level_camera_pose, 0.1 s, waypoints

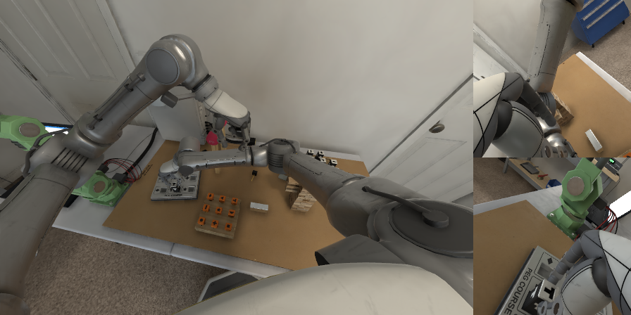R -290 624 396, -2 100 -4, -100 -2 -2, 12, tips 15 30 134, 17 68 135, 7 49 68, -11 47 60. L -11 308 323, 0 100 0, -98 0 22, 18, tips 15 -27 134, 16 -75 135, 7 -47 80, -11 -43 71. Base. Head -18 48. Camera 698, 0 74 67, 100 0 0
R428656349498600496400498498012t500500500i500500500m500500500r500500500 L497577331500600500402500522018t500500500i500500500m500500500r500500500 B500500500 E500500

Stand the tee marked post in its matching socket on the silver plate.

R428656349498600495400498498015t500498500i500502500 L497577331500600500402500522017 E501499
